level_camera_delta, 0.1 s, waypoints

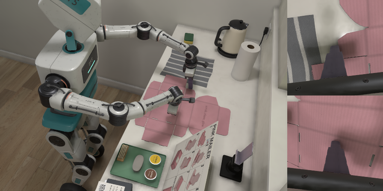R 221 1163 1016, 13 90 41, -27 43 -86, 0. L 334 1163 1206, 14 99 -1, -29 3 -96, 0. Base. Camera 1179, 3 72 69, 100 -4 0

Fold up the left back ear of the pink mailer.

R500512500499500500500 L500487495498499500500 B500500500
